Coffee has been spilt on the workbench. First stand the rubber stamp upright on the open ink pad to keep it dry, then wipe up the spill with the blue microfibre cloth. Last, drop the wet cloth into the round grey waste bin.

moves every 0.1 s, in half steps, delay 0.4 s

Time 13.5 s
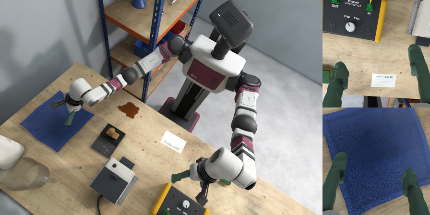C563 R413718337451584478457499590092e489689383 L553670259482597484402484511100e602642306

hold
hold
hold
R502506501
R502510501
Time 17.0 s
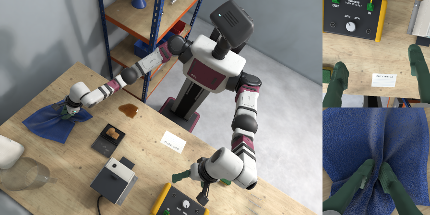C563 R411729339450583476457500590007e489692385 L553670259482597484402484511100e602642306

R500482500e500474500 L498474499e500474500
R500466500e500464500 L500464500e500464500
R500452500e500458500 L502456501e498452503
R502444501e497458501 L502448501e499430513
R501452503e499460502 L500452500e500440509
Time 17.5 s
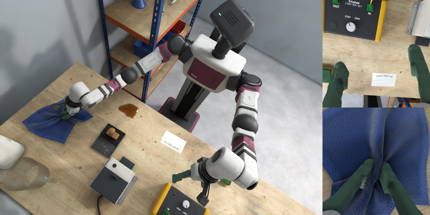C563 R411727339450584476457500590007e489689384 L553666259482597484402484511100e602638306

R499458502e500460500 L499456502e499452502
R498462499e500462500 L498462499e501464498
R501462498e500462500 L499462497e500462500
R501460498e500460500 L501460498e500458500
R502460501e500462500 L502460501e501464498
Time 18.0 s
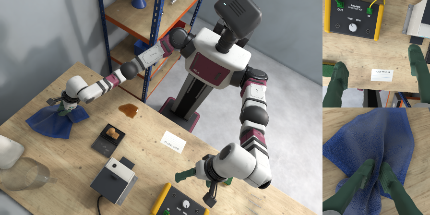C563 R411714339450583476457500590007e489677385 L553653259482597484402484511100e602623308

R501462503e500464500 L502462501e499468497
R499462502e500462500 L500462500e500460500
R500462500e500462500 L500462500e500462500
R500460500e500462500 L500460500e500460500
R500460500e500462500 L500460500e499458502
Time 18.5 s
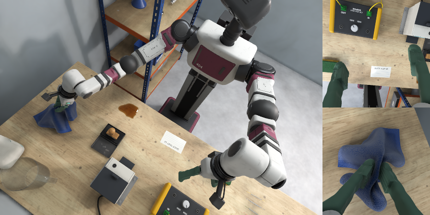C563 R411703339450583476457500590007e489666385 L553642259482597484402484511100e602613308

R500462500e500462500 L500462500e499466497
R502460501e500462500 L500462500e499464497
R503460499e500462500 L500460500e500460500
R500460500e500460500 L500460500e501464498
R500460500e500460500 L502460501e501462498
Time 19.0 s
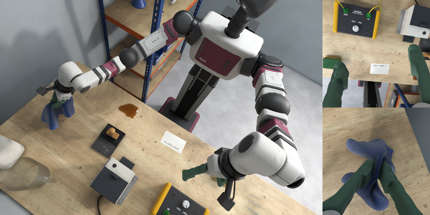C563 R410693339450583476457500590007e489655385 L553633259482597484402484511100e602602308

R500460500e500462500 L502462501e500462500
R500464500e500464500 L500466500e499470497
R500472500e502466501 L500472500e501488489
R500484500e503478499 L500484500e501496489
Re502492501 Le500498496
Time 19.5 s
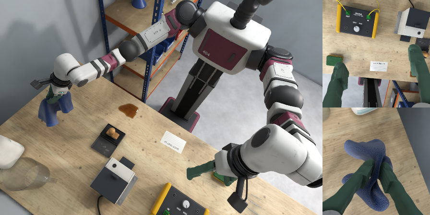C563 R411682339450583476457500590007e489644385 L553622259482597484402484511100e602591308

L500500500
hold
hold
hold
hold
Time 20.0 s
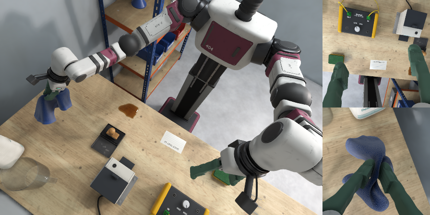C563 R411677339450583476457500590007e489639384 L553617259482597484402484511100e602589306

hold
hold
hold
hold
hold
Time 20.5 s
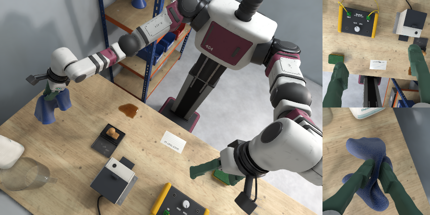C563 R411677339450583476457500590007e489639384 L553617259482597484402484511100e602589306

hold
hold
hold
hold
hold
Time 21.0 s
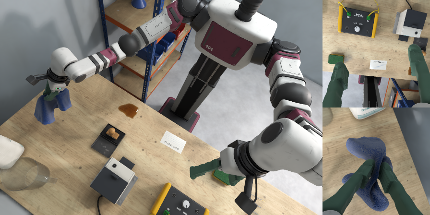C563 R410677339450583476457500590007e489639384 L553617259482597484402484511100e602589306

R514500512498506496500
R528500527496512491500
R546500549496518484500
R564500566495526476500
R579502579493532471500
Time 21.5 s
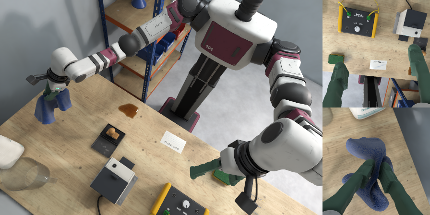C563 R411677339451584476457501590007e489641386 L553617259482597484402484511100e602589306

R591502586493534468500
R598502586491534467500
R602504579492536466500
R608516566493538464500
R610530549492540461500
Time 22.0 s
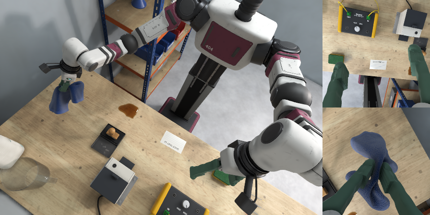C563 R427677355462591481480512597007e488654407 L553617259482597484402484511100e602588306

R610548521492540461500
R605566493492540461500
R597578475491538463500
R590582466492536466500
R584580462493534468500
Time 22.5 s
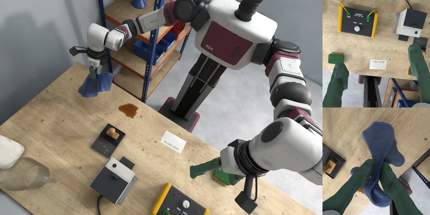C563 R456682373485597483520520596007e489658432 L553617259482597484402484511100e602589306

R576578463493532468500
R569576463493532471500
R563574462494530474500
R554570462493528475500
R545564466494526478500
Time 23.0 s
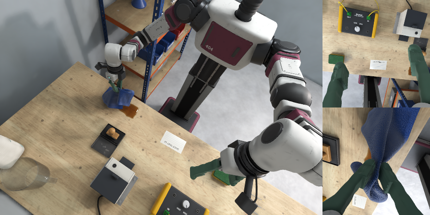C563 R483706364512596475560513579007e507676426 L553617259482597484402484511100e602589306

R533548475495518485500
R523530483496512491500
R511514493
R503504499501502498500
hold
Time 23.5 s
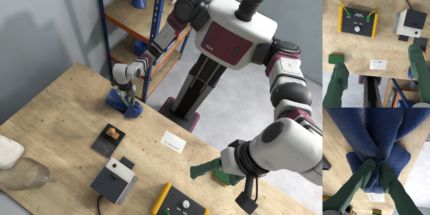C563 R497723355524591466578502562007e522684421 L553617259482597484402484511100e602588306

hold
hold
hold
hold
hold
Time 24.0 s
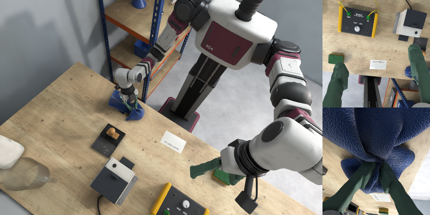C563 R498725353526590465581500559007e524684420 L553617259482597484402484511100e602589306

hold
hold
hold
hold
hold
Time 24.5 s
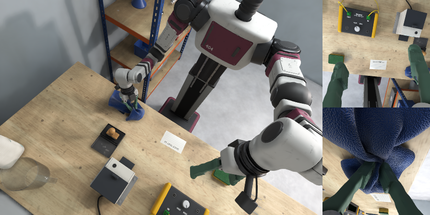C563 R498725353525590465581500559007e524684420 L553617259482597484402484511100e602589306

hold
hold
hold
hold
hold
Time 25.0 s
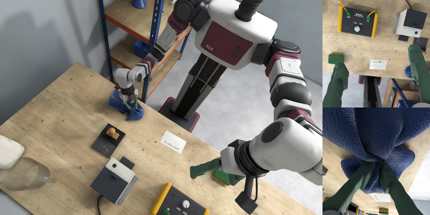C563 R498725353525590465581500559007e524684420 L553617259482597484402484511100e602589306

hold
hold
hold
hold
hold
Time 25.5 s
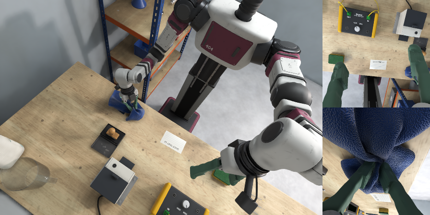C563 R498725353525590465581500559007e524684420 L553617259482597484402484511100e602589306

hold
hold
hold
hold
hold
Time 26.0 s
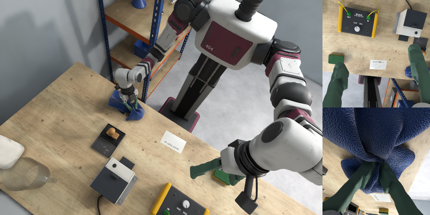C563 R498725353525590465581500559007e524684420 L553617259482597484402484511100e602589306

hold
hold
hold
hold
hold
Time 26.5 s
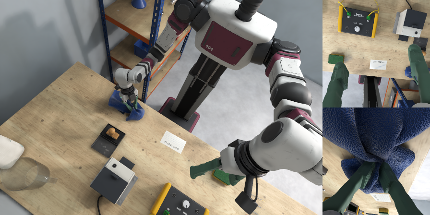C563 R498725353525590465581500559007e524684420 L553617259482597484402484511100e602589306

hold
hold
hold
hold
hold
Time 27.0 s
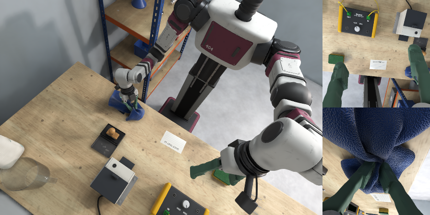C563 R498725353525590465581500559007e524684420 L553617259482597484402484511100e602589306

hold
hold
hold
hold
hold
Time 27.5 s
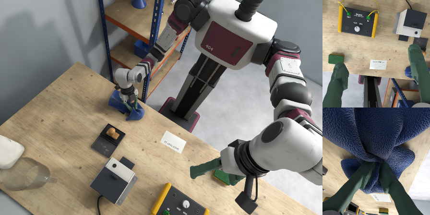C563 R498725353525590465581500559007e524684420 L553617259482597484402484511100e602589306

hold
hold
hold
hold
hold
